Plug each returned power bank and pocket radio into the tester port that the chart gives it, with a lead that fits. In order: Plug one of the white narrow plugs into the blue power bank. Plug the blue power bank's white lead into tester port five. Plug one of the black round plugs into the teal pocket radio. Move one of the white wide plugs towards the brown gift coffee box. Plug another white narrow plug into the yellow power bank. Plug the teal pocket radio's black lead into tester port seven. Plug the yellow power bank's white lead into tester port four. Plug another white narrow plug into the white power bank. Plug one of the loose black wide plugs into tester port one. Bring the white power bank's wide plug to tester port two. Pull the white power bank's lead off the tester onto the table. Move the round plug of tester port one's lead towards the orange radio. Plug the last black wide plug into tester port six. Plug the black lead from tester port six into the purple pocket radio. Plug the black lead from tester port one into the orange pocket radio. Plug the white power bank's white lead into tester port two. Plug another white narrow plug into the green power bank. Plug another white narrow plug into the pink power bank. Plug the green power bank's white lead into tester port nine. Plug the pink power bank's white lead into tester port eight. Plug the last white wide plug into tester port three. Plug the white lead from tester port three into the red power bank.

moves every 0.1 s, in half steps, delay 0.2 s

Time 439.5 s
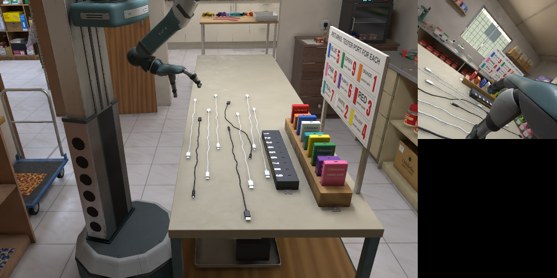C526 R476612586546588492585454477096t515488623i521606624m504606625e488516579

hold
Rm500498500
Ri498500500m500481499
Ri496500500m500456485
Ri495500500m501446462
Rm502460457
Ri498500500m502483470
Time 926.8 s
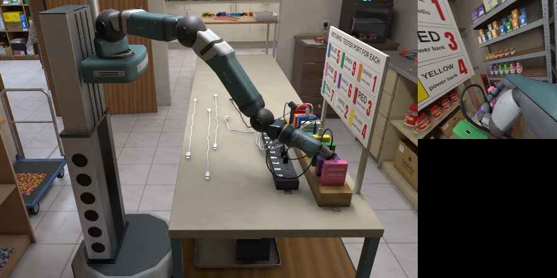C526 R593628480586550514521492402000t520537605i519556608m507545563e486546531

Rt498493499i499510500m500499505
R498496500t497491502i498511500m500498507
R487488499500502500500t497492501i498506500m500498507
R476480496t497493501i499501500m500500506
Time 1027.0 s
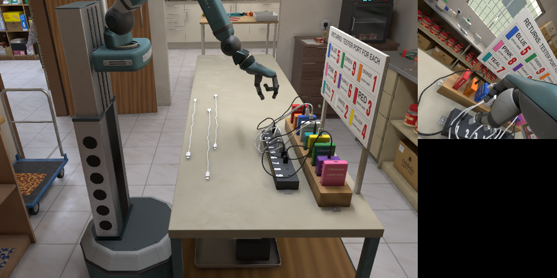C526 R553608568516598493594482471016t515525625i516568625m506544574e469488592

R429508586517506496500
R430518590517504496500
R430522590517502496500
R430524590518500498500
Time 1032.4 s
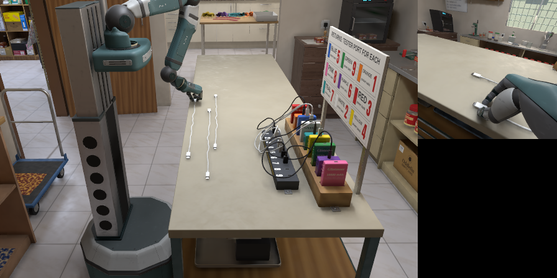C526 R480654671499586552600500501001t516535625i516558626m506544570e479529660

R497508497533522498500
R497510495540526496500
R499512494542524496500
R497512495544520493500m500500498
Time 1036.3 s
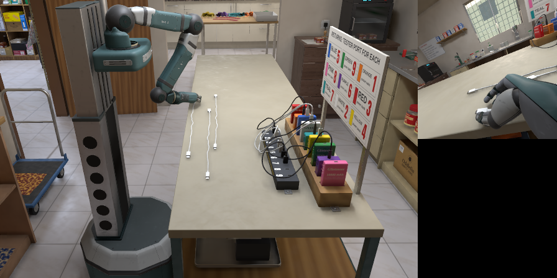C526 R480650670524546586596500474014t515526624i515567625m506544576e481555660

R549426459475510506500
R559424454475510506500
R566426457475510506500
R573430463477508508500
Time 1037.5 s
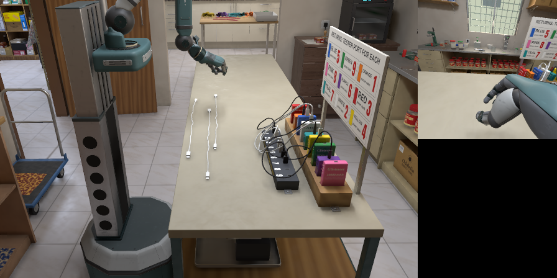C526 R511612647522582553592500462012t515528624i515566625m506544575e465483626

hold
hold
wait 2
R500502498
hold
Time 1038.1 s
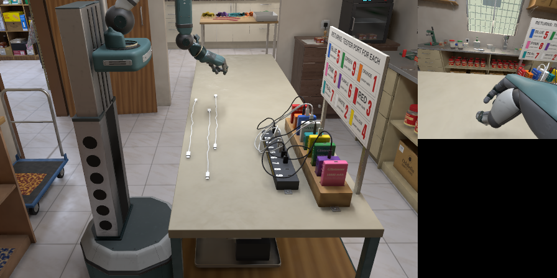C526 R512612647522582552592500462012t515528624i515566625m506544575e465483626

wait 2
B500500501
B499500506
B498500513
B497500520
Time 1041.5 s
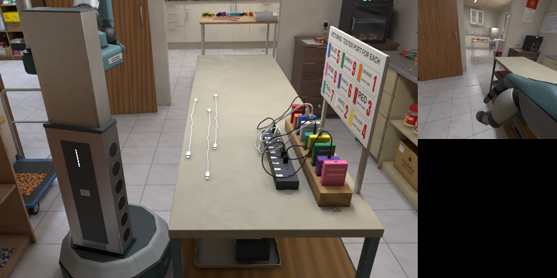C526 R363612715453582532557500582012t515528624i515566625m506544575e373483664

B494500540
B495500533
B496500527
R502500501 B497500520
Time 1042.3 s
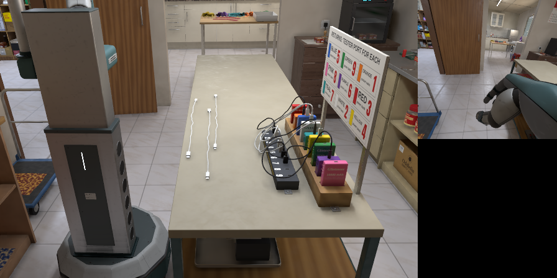C526 R341612707448582523541500591012t515528624i515566625m506544575e361483660

B487500500
B481500499
B476500499
B471500498
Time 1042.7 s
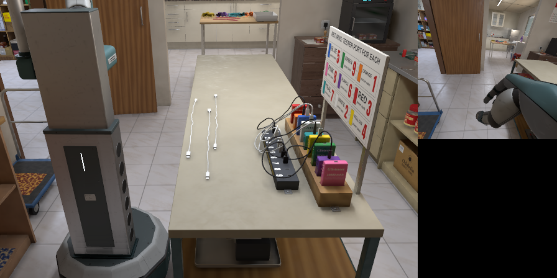C526 R341612703448582523541500591012t515528624i515566625m506544575e361483655

B465500498
B459500499
B455500499
B451500499
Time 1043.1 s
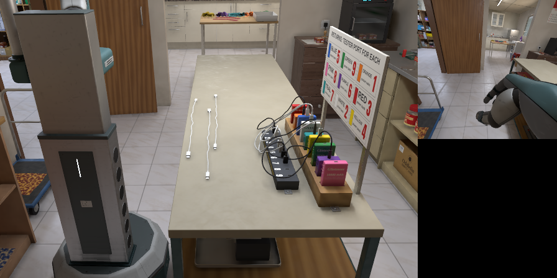C526 R341612690448582523541500591012t515528624i515566625m506544575e360483640

B446500499
B442500499
B439500499
B436500499
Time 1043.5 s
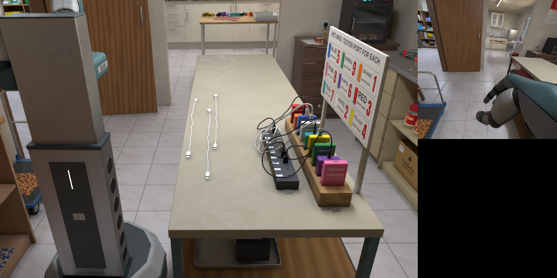C526 R340612668448582523541500591012t515528624i515566625m506544575e360483617

B433500499
B430500499
B428500500
B427500500
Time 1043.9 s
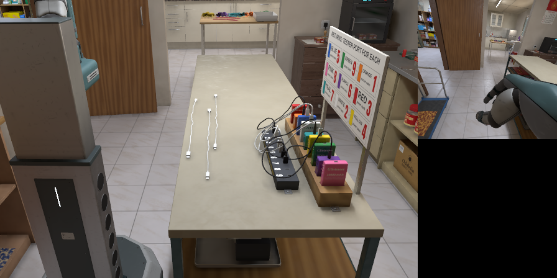C526 R340612640448582524541500591012t515528624i515566625m506544575e359483588

B426500499
B426500499
B426500499
B426500499
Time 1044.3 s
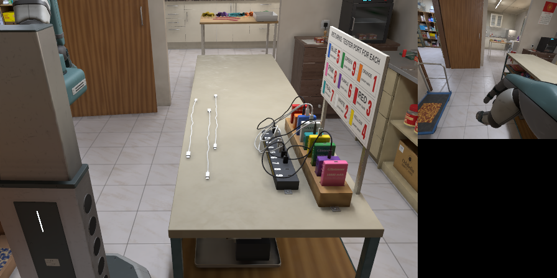C526 R339612608448582524541500591012t515528624i515566625m506544575e358483557

B426500499
B428500499
B430500499
B432500499
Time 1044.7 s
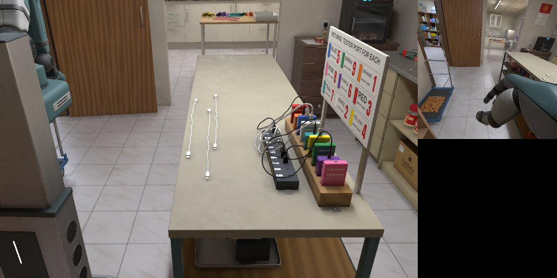C526 R338612576448582524542500591012t515528624i515566625m506544575e357483525

B435500499
B438500500
B441500500
B445500499
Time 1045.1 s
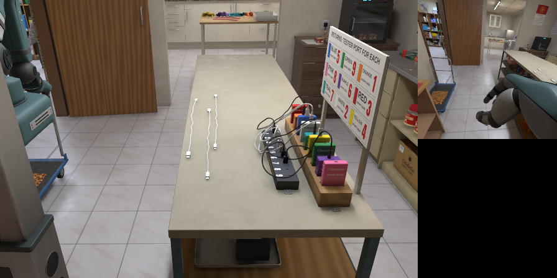C526 R337612547449582524542500591012t515528624i515566625m506544575e356483497

B449500499
B453500500
B458500500
B464500499
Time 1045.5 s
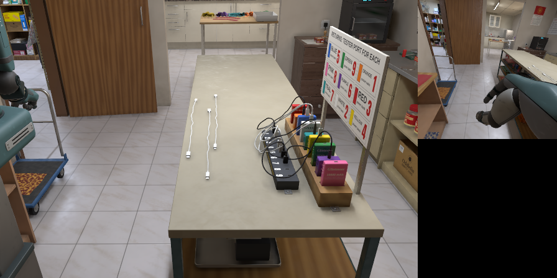C526 R336612524449582524542500591012t515528624i515566625m506544575e355483474

B469500499
B474500500
B480500500
B485500500
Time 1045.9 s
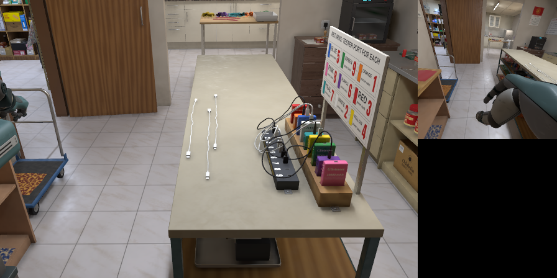C526 R335612509449582524542500591012t515528624i515566625m506544575e354483460

B491500500
hold
B500500497
B502500491
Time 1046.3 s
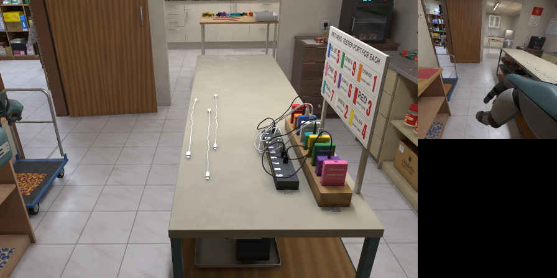C526 R335612503449582524542500591012t515528624i515566625m506544575e354483456

B503500483
B504500477
R502500501 B504500470
B505500463
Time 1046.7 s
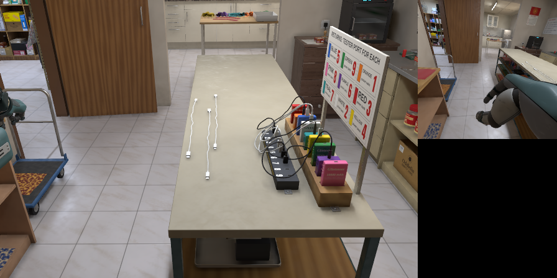C526 R339612505450582526545500589012t515528624i515566625m506544575e358483457

B506500457
B507500452
R502500500 B508499446
B509499440
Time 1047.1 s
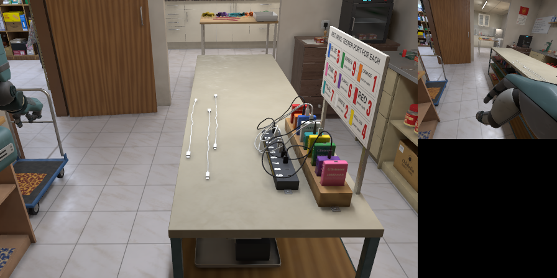C526 R354612510453582532555500583012t515528624i515566625m506544575e367483460

B509499436
R502500500498500500500 B510499432
B511499429
R500500500500500500500 B511499425
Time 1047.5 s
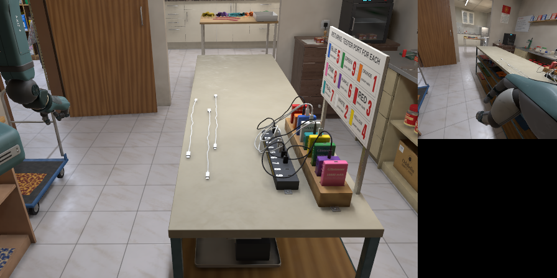C526 R377612513460582540570500571012t515528624i515566625m506544575e382483462

R500500502 B511499422
B511499419
B512499418
R501500498 B512499417
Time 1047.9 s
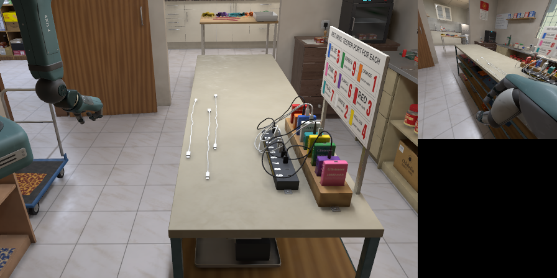C526 R407612512470583548584500554012t515528624i515566625m506544575e400483461

B512499415
B512499415
B513499415
B512499416
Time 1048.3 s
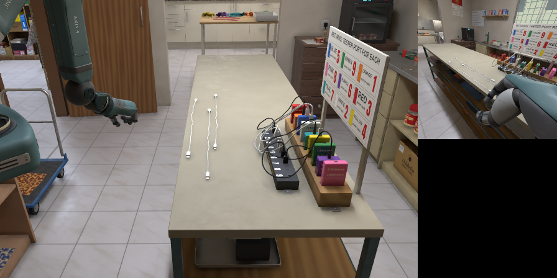C526 R438612502483583554595500531012t515528624i515566625m506544575e418483455

B512499418
B512499419
B511499422
B510499426
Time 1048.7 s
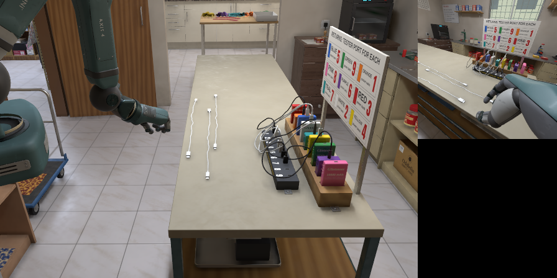C526 R466612486497583556600500506012t515528624i515566625m506544575e435483445

B510499429
B510499433
B509499437
R500500500 B508499442
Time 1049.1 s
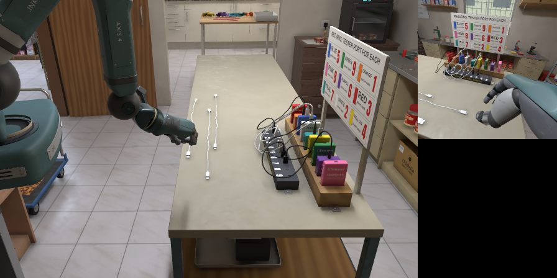C526 R486612465509583556599500484012t515528624i515566625m506544575e447483433

B508499447
B507499453
B506499459
R500500500 B505499464
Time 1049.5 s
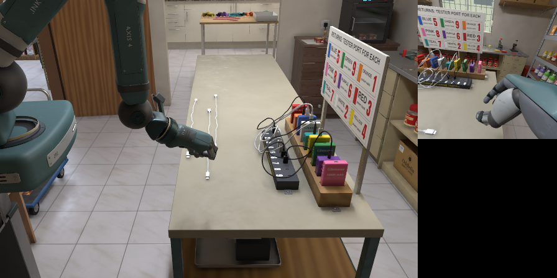C526 R499612447519583553594500467012t515528624i515566625m506544575e454483423

B504499471
B503499477
R500500502 B502499484
B501499491
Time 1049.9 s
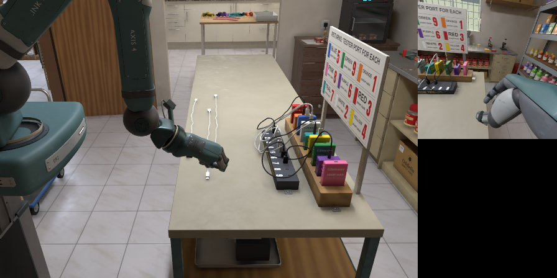C526 R504612436524583551591500458012t515528624i515566625m506544575e457483416

hold
hold
hold
B502500500
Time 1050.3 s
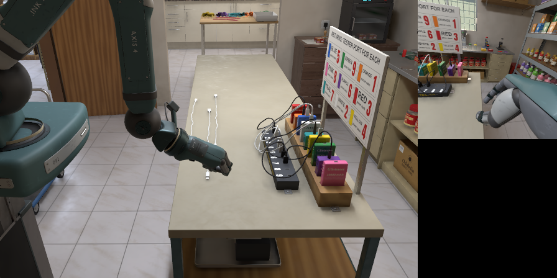C526 R506612433525583551590500456012t515528624i515566625m506544575e457483415

B511500500
B521500500
B522500504
B513500506
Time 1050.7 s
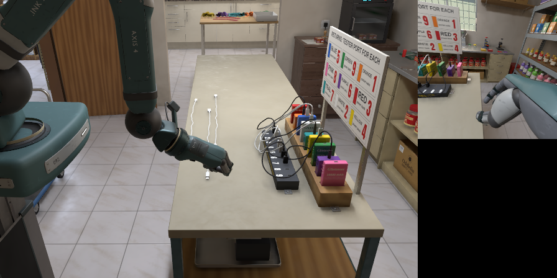C526 R508612432526582550589500455012t515528624i515566625m506544575e462483414

hold
hold
hold
hold
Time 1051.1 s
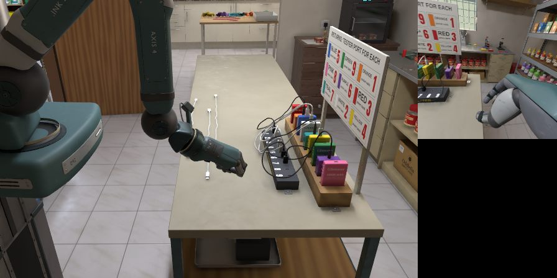C526 R513612433525583551590500456012t515528624i515566625m506544575e465483415

hold
hold
hold
hold
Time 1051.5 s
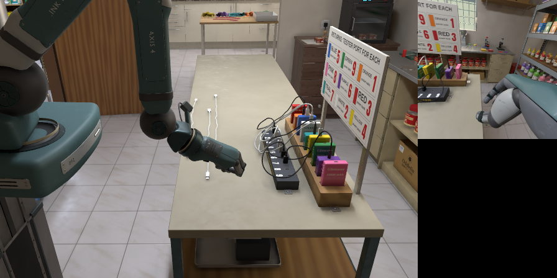C526 R513612433525583551590500456012t515528624i515566625m506544575e465483415

hold
R498504532503494497500
R494508565507488496500
R494510590509484494500
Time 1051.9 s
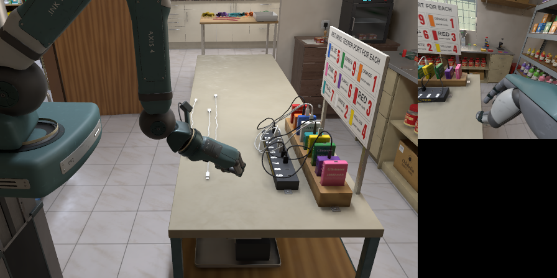C526 R513612433525582551590500456012t515528624i515566625m506544575e466484416

R494510600511482493500
R491512605513480495500
R490512608513482495500
R490512608513482495500
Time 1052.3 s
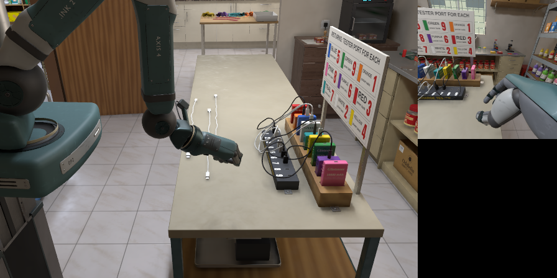C526 R512614452521577559595499468012t515528624i515566625m506544575e468489428

R490510608514482497500
R490510610516484496500
R490512610516484496500
R492512607514486499500
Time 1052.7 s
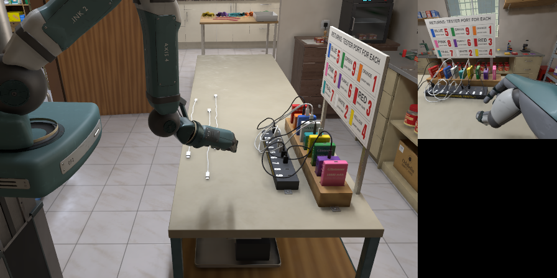C526 R510617475515571569598498480012t515528624i515566625m506544575e467495440

R492512607514486499500
R492512607516486498500
R491516605516488500500
R490528601515490500500
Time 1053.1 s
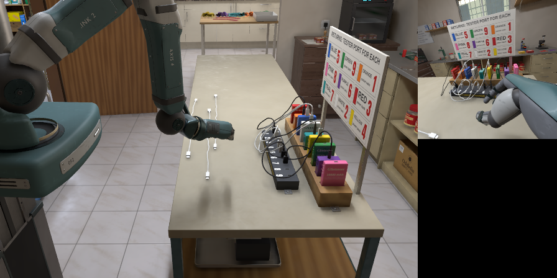C526 R508619499509563577600498491012t515528624i515566625m506544575e465503452

R491542595515490500500
R494560582515492500500
R496578565515496500500
R497588546513498501500
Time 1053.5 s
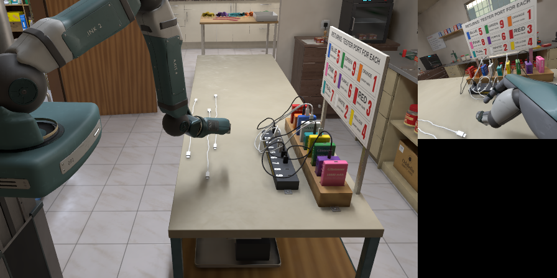C526 R506626520502554584600499498012t515528624i515566625m506544575e464517463

R498588532509498502500
R499572519506500500500
R499554513506500500500
R501530506
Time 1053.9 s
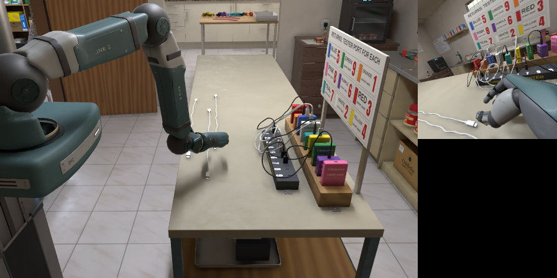C526 R505644530500547588600500500012t515528624i515566625m506544575e465537469

hold
hold
hold
R500508523500498500500
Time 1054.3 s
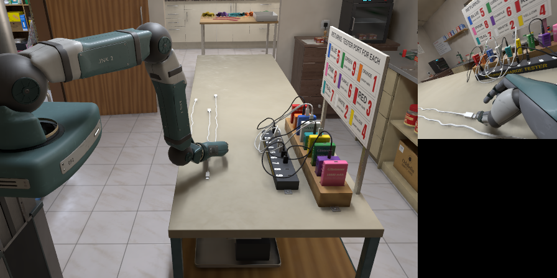C526 R506649532500545589600500500011t515528624i515566625m506544575e465542469

R499518548500494500500
R499520556500494500500
R500518549500494500500
R499514537
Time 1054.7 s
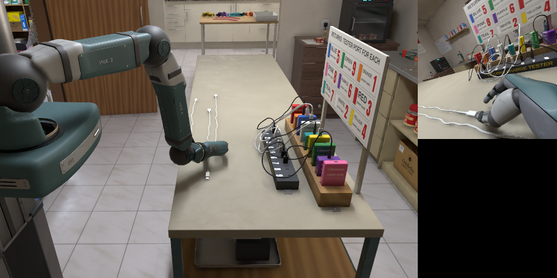C526 R505652538498545589600500503012t515528624i515566625m506544575e463547471

R500514523500498500500
R502512516500498500500
R501510512
R500506506
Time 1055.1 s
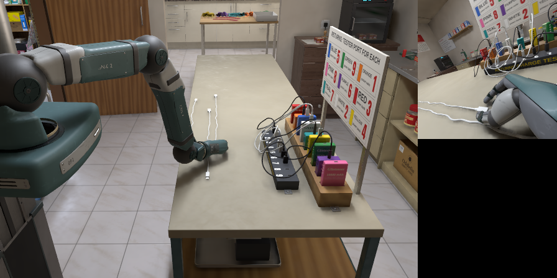C526 R505655546495545589600500506011t515528624i515566625m506544575e461552472

Rt499502500i500498500m500500499
Rt499504499i500496499m500500497
Rt499505499
Ri500496499m500500497
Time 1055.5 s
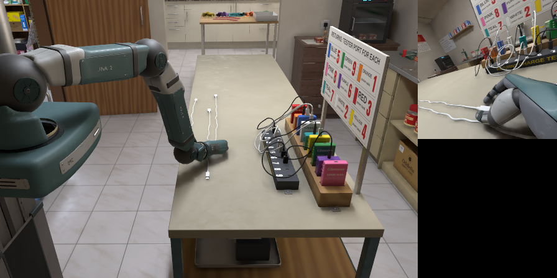C526 R505656547495545589600500506010t516529624i516565625m506544574e461552473

Rm500500497
Rm500500497
Rm500500497
Rt499502500i500499500m500500497
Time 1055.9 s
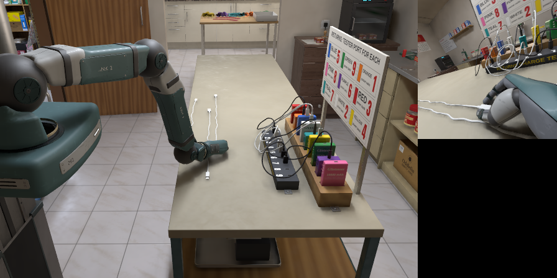C526 R505656547495545589600500506005t517533623i516561624m506544569e461552473

hold
R500502500496498499500i500498500
R500498502479494497500t499502500
R501494504462488495500i500498500
R503494503453482493500
